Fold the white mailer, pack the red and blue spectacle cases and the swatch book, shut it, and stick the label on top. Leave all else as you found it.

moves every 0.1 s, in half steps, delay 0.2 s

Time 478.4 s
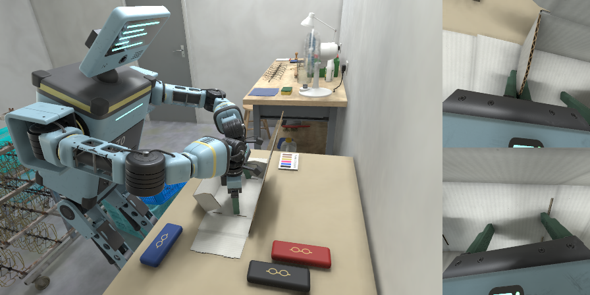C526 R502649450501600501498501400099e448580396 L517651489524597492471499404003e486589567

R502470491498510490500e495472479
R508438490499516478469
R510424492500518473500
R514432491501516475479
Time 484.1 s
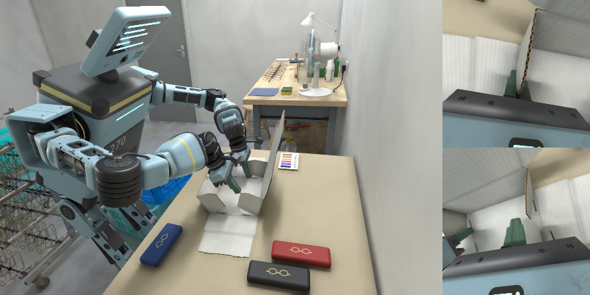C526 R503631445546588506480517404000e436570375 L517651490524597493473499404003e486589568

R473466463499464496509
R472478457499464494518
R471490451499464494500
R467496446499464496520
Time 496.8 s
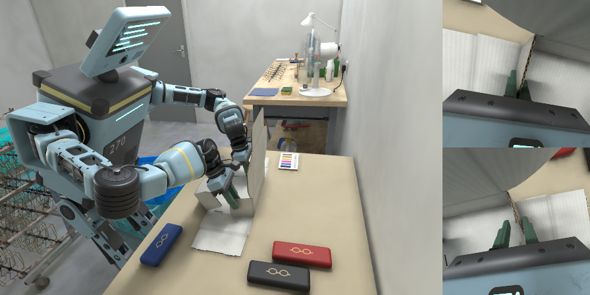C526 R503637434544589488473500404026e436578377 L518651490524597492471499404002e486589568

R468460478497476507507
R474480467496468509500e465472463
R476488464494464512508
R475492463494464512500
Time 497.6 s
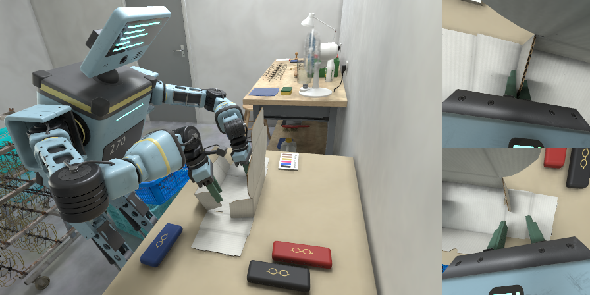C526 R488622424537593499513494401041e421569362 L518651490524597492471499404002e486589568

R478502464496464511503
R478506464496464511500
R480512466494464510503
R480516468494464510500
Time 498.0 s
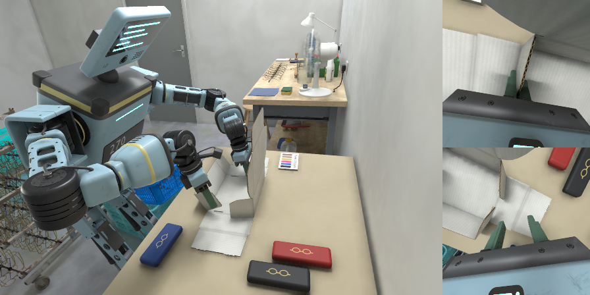C526 R482622417530595505540492409048e413568357 L518651490524597492471499404002e486589568

R480520466494464512503e475496487
R480524468494464512500
R480526468496464509504
R478530468496464511500
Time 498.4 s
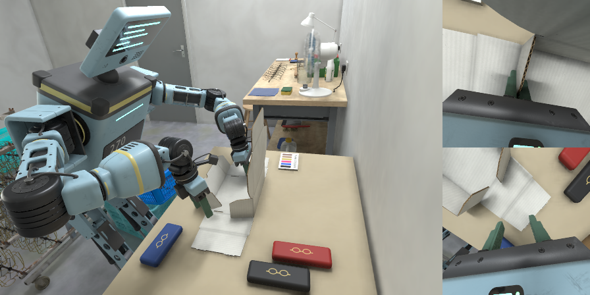C526 R477625409521597508563492423054e407568354 L518651490524597492471499404002e486589568

R480530468494464512503
R481530469494464510500
R481530469494464510504
R483530471494464512500
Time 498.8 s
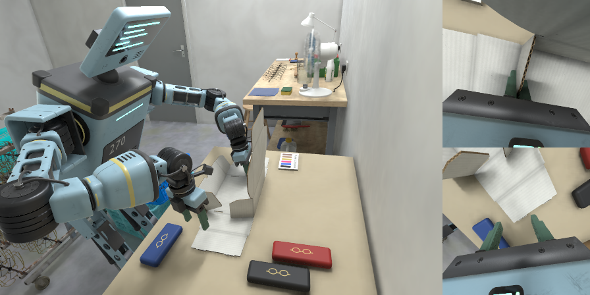C526 R472631403512599509582495443061e403570352 L518651490524597492471499404002e486589568

R486536474496466509500
R489560480497476507500
R492580483499488504500e500522502
R498568490498496502500
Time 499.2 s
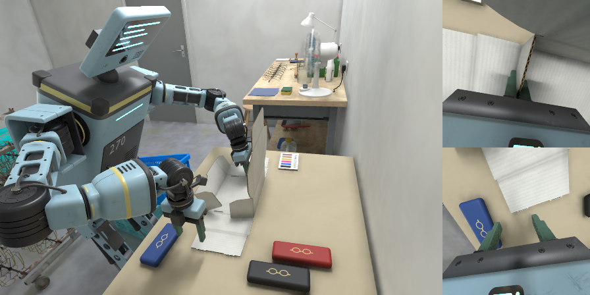C526 R468638397504600507594499466065e402573352 L518651490524597492471499404002e486589568

R502544498
R504522501
R504510499500500500500
hold
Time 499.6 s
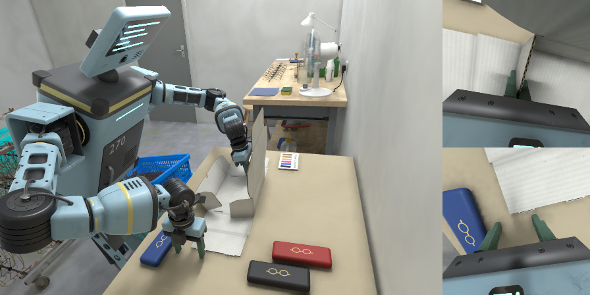C526 R467650395502600506595500469064e402576353 L518651490524597492471499404002e486589568

hold
R504468501 L498540502
R507426503 L499542504
R516404517501500494500
R524410532500502490500e511464502
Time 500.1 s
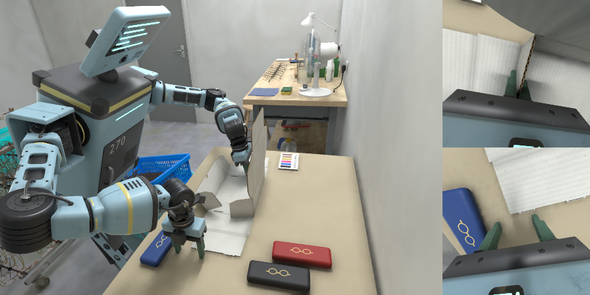C526 R467645396502600506595500469065e402573352 L518651490524597492471499404002e486589568

R535418545499502486500e522466507
R541424554500502482500e527470510
R545426555500502480500
R543430556498502482500
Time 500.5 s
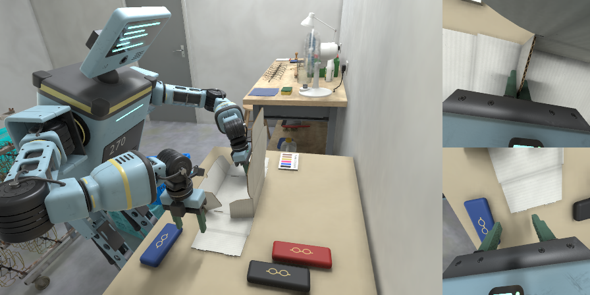C526 R471625403511599506594491468065e405566353 L518651490524597492471499404002e486589568

R546428557498502482500
R546434559500502482500
R551444564500500480500
R559456569500500480500e554472539
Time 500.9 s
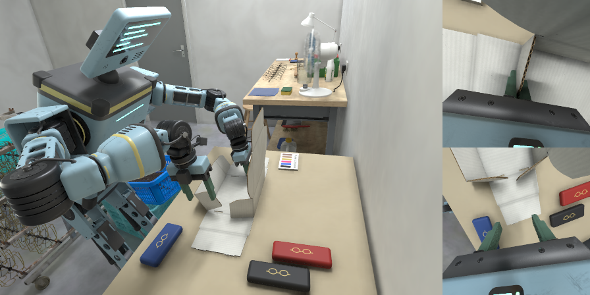C526 R480609416526597504592477467065e414560358 L518651490524597492471499404002e486589568

R564472574500502480500
R568482575500502480500
R569490577500502482500
R570490576500502480500
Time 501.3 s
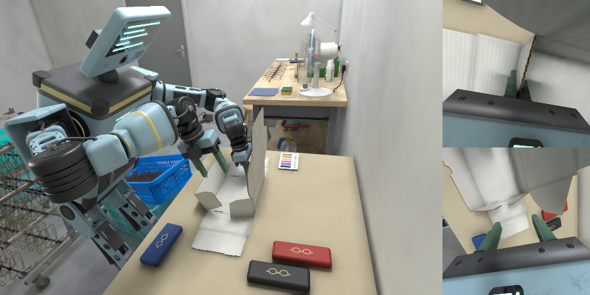C526 R492600431540591503587463466065e427556368 L518651490524597492471499404002e486589568

R568492575498502480500e555492563
R567494569498502482500e549492563
R566500536499500488500e532500544
R562510500
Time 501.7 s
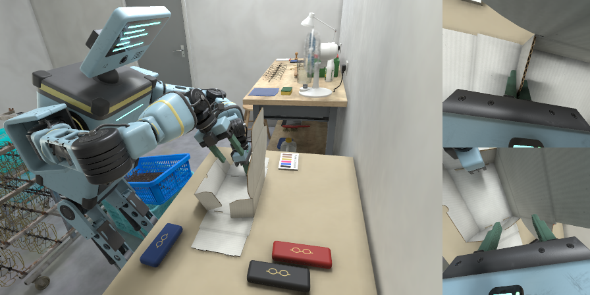C526 R505598448553585502580451465065e439555382 L518651490524597492471499404002e486589568

R559514481
R559516481
R555522481
R552530484
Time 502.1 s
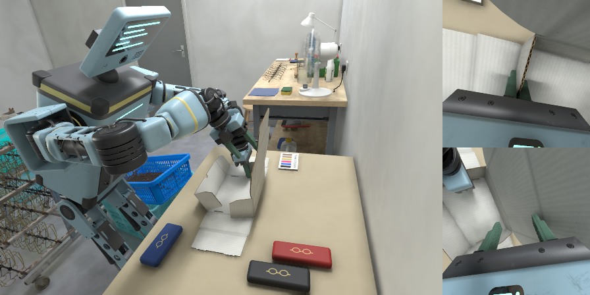C526 R518599449556583502578448466064e443557386 L518651490524597492471499404002e486589568

R546536486
R531532491
R481506506e494492491
R432482515500500502500
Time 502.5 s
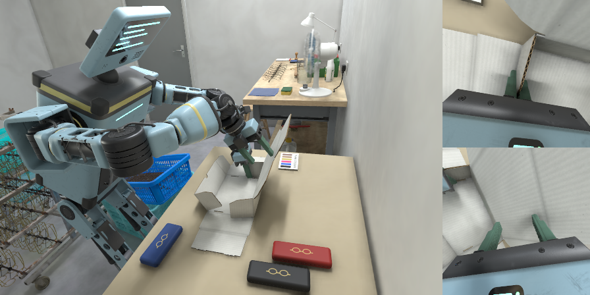C526 R528604446556583502578448466065e445561388 L518651490524597492471499404002e486589568

R412482493500500508500
R415500460500500516500
R422514436500498520500
R425522423499498523500e442498433
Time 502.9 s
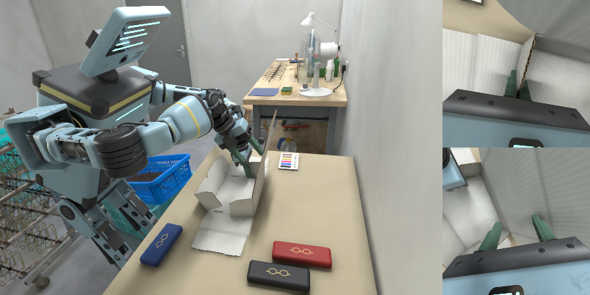C526 R513602445554584502580450466065e439558380 L518651490524597492471499404002e486589568

R428528418499498525500
R430528417499498525500
R430530415500498527500
R432532417499498525500
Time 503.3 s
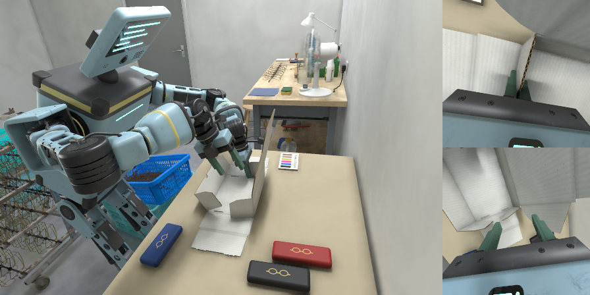C526 R497606429540592502587463467065e426559366 L518651490524597492471499404002e486589568

R437540422499496525500
R442552425499496525500e445512467
R449570429499498525500
R457580436499498525500
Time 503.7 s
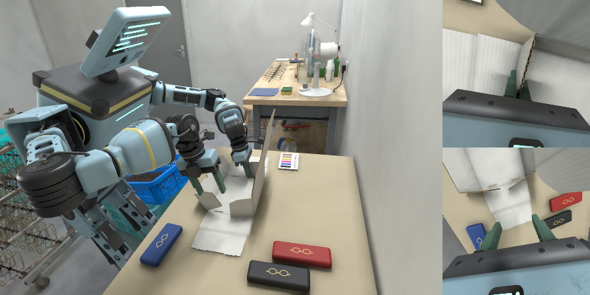C526 R482613412523597502593479470065e412562357 L518651490524597492471499404002e486589568

R460590441497498525500
R468592448499498523500
R480600466499498515500
R492604481499500506500e500534502
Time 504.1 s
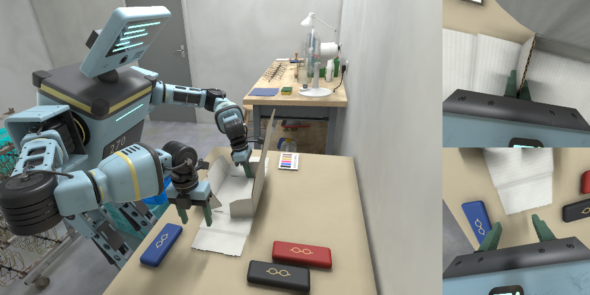C526 R472631398505600502596496471065e406569353 L518651490524597492471499404002e486589568

R498580492
R502546498
R504520501
R504508501
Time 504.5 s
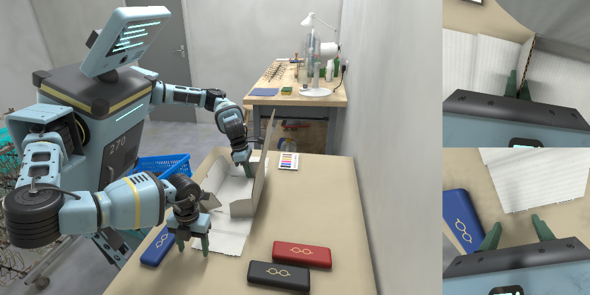C526 R469649394501600502596500471065e406575354 L518651490524597492471499404002e486589568

hold
hold
R506506507
R509506514 L497542505
R511506522
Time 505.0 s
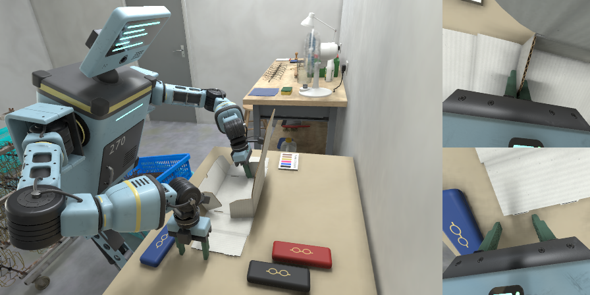C526 R469650394501600501596500471065e407575354 L518651490524597492471499404002e486589568

R510506524
hold
hold
hold
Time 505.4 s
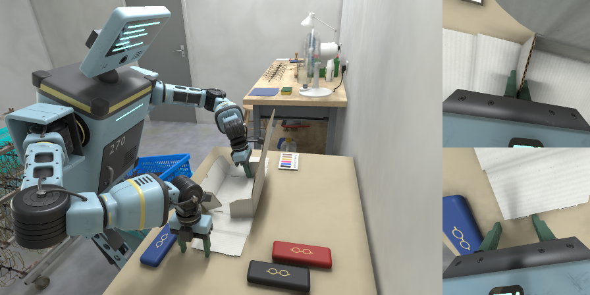C526 R470650397501600501596500471065e409575355 L518651490524597492471499404002e486589568

R507504511
hold
R507496513504498499500
R507488513508498498500
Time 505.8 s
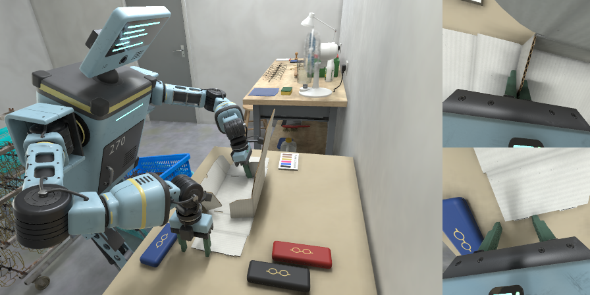C526 R470650397501600501596500471064e409575355 L518651490524597492471499404002e486589568

R507478515518498496500
R508472517527498492504
R506472519531496491500
R504474520533496491506
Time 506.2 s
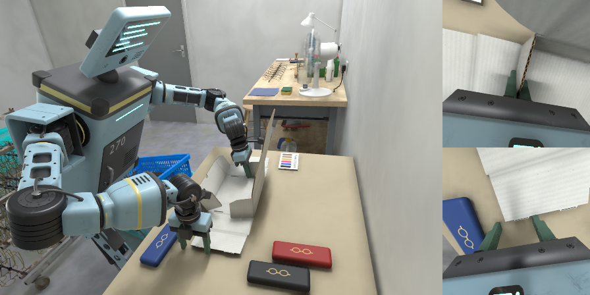C526 R470646398503599510595500470068e405575353 L519651490524597492471499404002e486589569

R503476522535496490500
R505476521533498491500
R504486516521498493500
hold
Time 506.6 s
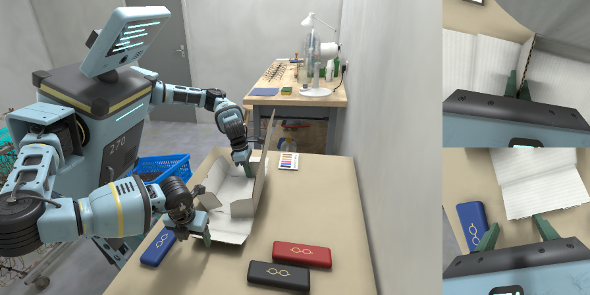C526 R470640401510594532596500471074e397575350 L519651490524597492471499404002e486589569

R503500505
hold
R503498505502500500511
R502490516506504488500 L497544507
R500482529509508477521
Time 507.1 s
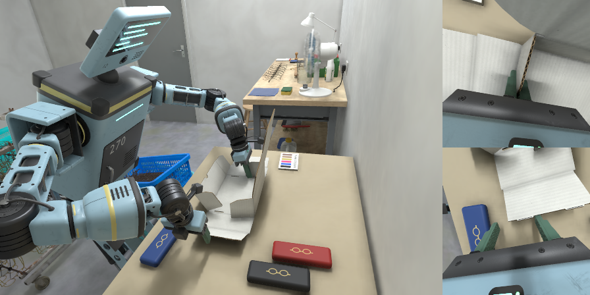C526 R470640401512593536596499471074e395576350 L519651490524597492471499404002e486589569

R500478537510510473500
R505478540510512471513e463494492 L497544507
R506480546504512472500e476496495
R508482552501512475500e491500498
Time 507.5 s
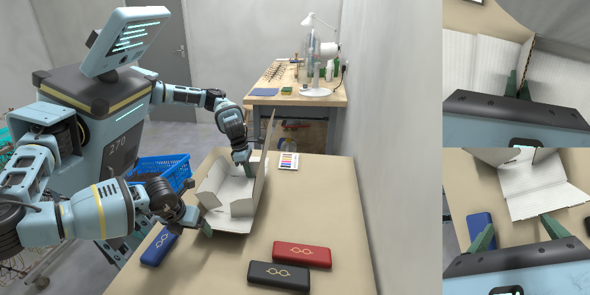C526 R470636407529587539592486464104e387575348 L519651490523597492471499404002e486589569

R506486556498512480500e511502502
R507490558493512487500e532508507
R509494557490512492500
R511498557491512496500
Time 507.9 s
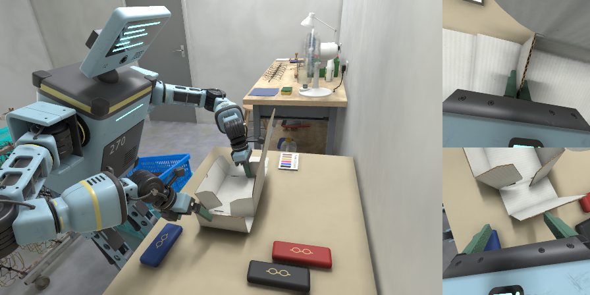C526 R470632418547581535584471455110e389576349 L519651490523597492471499404002e486589569

R510500555492512502500
R510502555493514506500
R514502554493518506500
R516502552497522503500
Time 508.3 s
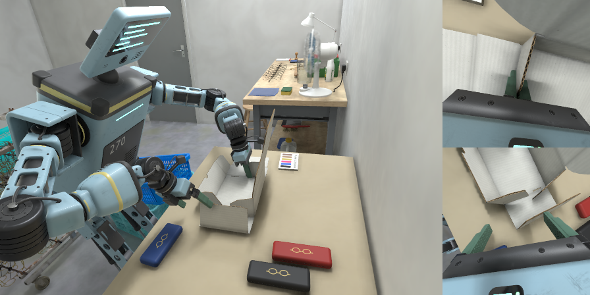C526 R471631430551582525579466450110e403579353 L519651490524597492471499404002e486589569

R513500532498514500500
R507502511
hold
R504502499500500502500
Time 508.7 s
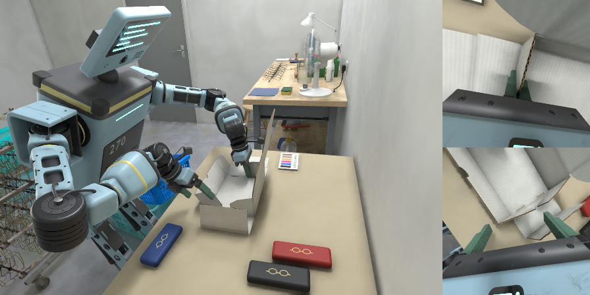C526 R473631439552584517573466441110e414582359 L519651490524597492471499404002e486589569

hold
hold
R497498460505486505500
R490494420508472508500e399460445
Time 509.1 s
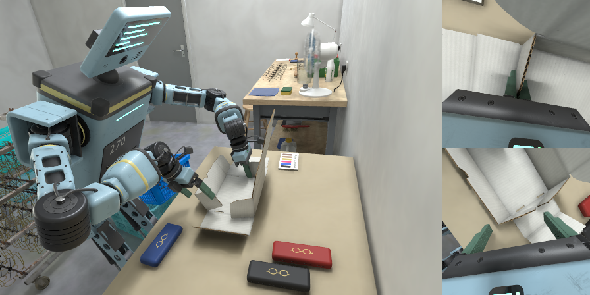C526 R473631439552584517574466441110e414582359 L519651490524597492471499404002e486589569

R488490400512470510500
R493492403512472510500
R499498406515478511500
R506504406517482513496
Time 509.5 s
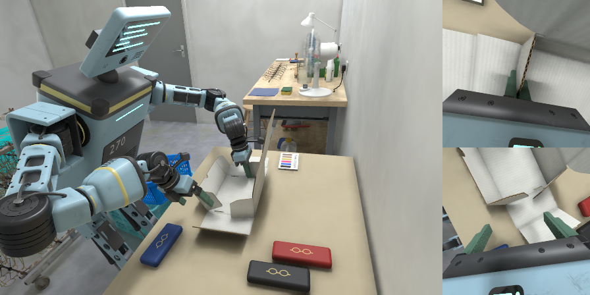C526 R471629423543585531585474454110e392574349 L519651490524597492471499404002e486589569

R508512410518484514500
R508520424516486517500
R509530457517488523500
R512536489516492527500
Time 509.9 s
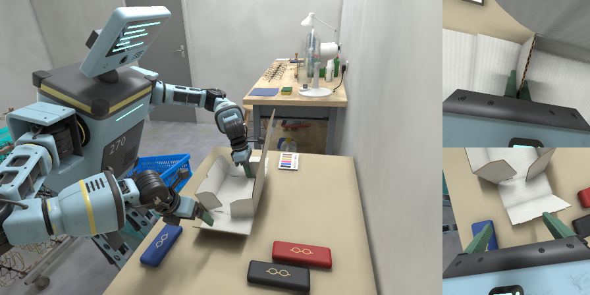C526 R471630403530584546592487463106e385574348 L519651490524597492471499404002e486589569

R515540511515496531500
R515540523515496531500e566518520
R516540533513498532500e569516523
R517534541509500531500
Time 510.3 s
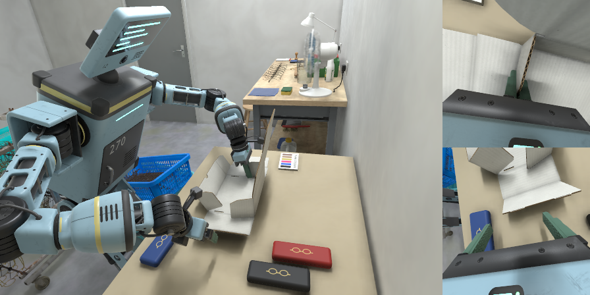C526 R473637401511581558594511468106e396579351 L519651490524597492471499404002e486589569

R517524547504500520500
R513510548502500508500
R499504541
R487500534498502500500
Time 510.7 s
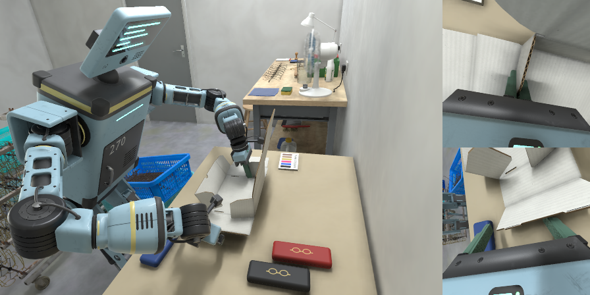C526 R476643410496578563591529470106e407582355 L519651490524597492471499404002e486589569

R482500529
R482500529498502500500
R480500529
R482498531498500498500
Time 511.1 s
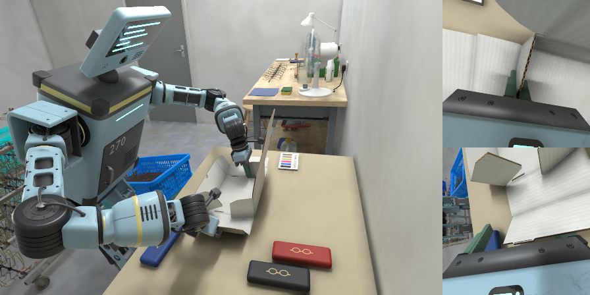C526 R473643417496578562590529468106e405582355 L519651490524597492471499404002e486589569

R493494532497504495500
R505488532495508489500
R506490525e500488498
R506494519501498496500
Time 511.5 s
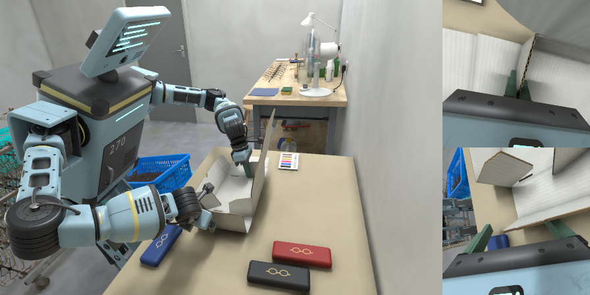C526 R469642422501581559589526463107e403580353 L519651491523597491470498405002e486589569

hold
hold
hold
hold
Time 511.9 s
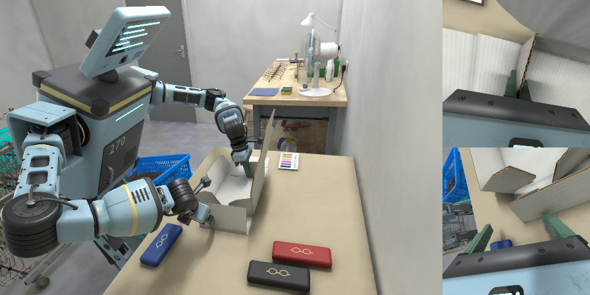C526 R470641425505581558589522461106e404579353 L519651491524597492471499404002e486589569

R507506484490492502480
R511510465480486502466
R512512462478486501500 L497544505
R511516469475486497478
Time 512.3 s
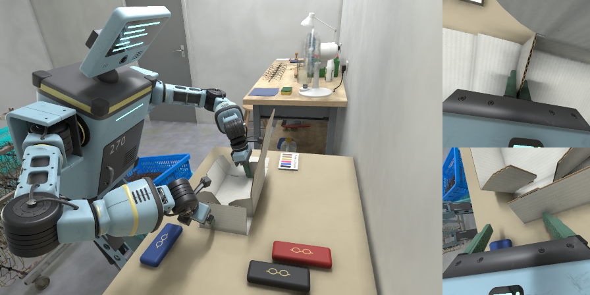C526 R470641422502584554591521464095e405578354 L519651491524597492471499404002e486589569

R513522475471488490500
R513526483468492487500
R510530492471494488500
R512530497477496491500
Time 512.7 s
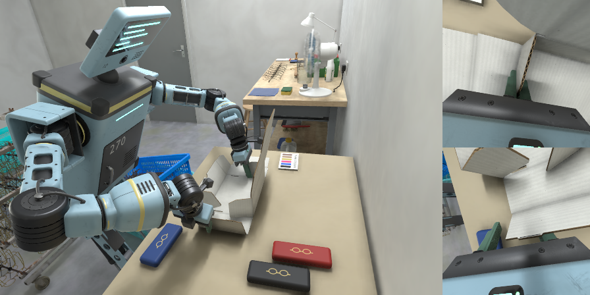C526 R472645416503593536594510468066e408576355 L519651491524597492471499404002e486589569

R510522506487498495500
R510510516
R511506520e519498510
R511506522e516496509
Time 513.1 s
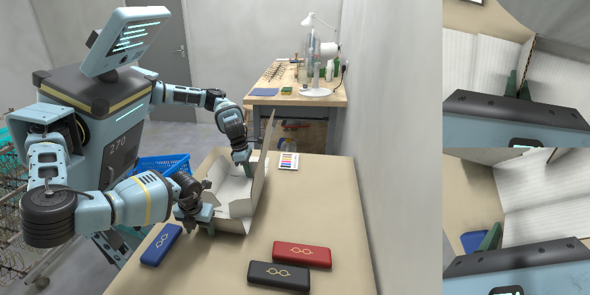C526 R473649416508597523595499470066e412577357 L519651491524597492471499404002e486589569

hold
R506506509
hold
hold
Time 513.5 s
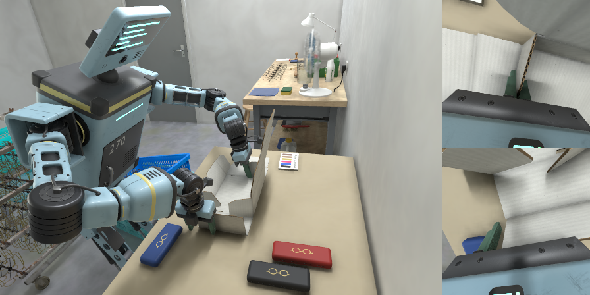C526 R474649419508597522595500469066e414576358 L519651491524597492471499404002e486589569

R504506509
R507504511
R507496513
R507488513
R507478513508496498500
R507474515513496495504
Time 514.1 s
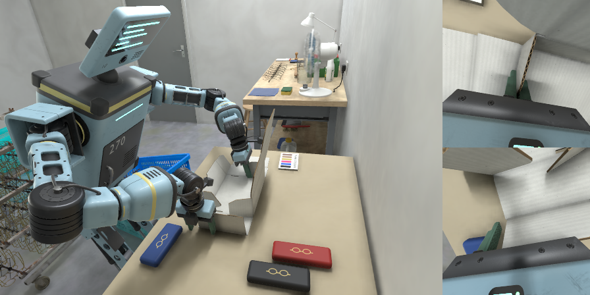C526 R474649419507597522595500468066e414575358 L519651491524597492471499404002e486589569

R506474517517496494500
R505474521519496494509
R506474525521496493500
R506474525521496493505
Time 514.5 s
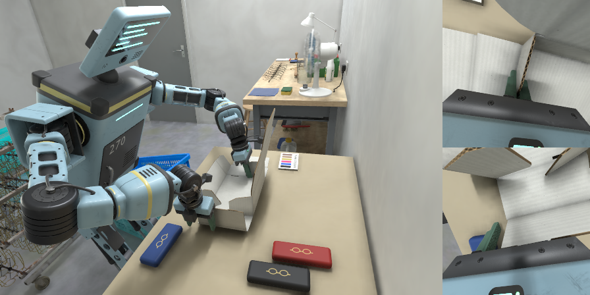C526 R473644420509595528595500468075e410575356 L519651491523597490471497404002e486589570

R504472526523494491500
R500482516519496494500
R502490510
R503498503504500499500
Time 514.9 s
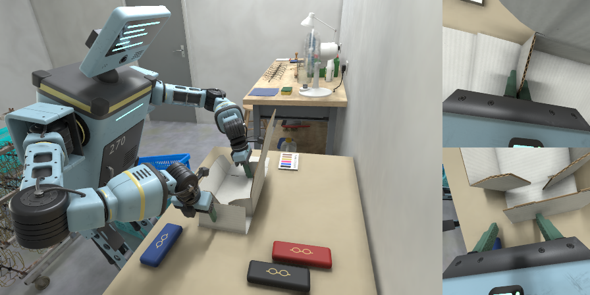C526 R473638424513590542595500470080e406576354 L519651490524597492472499404003e486589569

hold
hold
hold
R504460489498500502495
